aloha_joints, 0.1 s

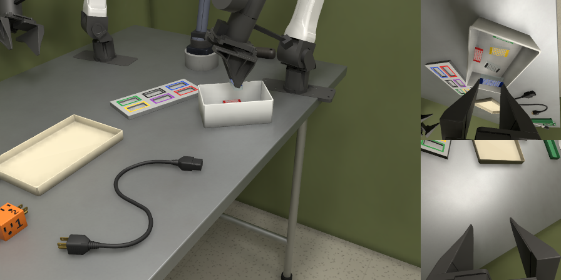R joints -39 -11 129 49 53 64, 329 -344 919, 52 35 -78, 85 -24 46, 75. L joints 22 -22 129 53 77 -29, 257 202 893, 23 -33 -92, 80 60 -2, 44. Camera 1187 541 1334, -78 -34 -52, -39 92 -1
[0.381, -0.389, 2.251, 0.931, 1.346, -0.503, 0.59, -0.675, -0.199, 2.248, 0.859, 0.926, 1.122, 1.00]

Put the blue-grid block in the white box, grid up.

[0.381, -0.385, 2.282, 0.895, 1.355, -0.506, 0.54, -0.675, -0.199, 2.248, 0.859, 0.926, 1.122, 1.00]
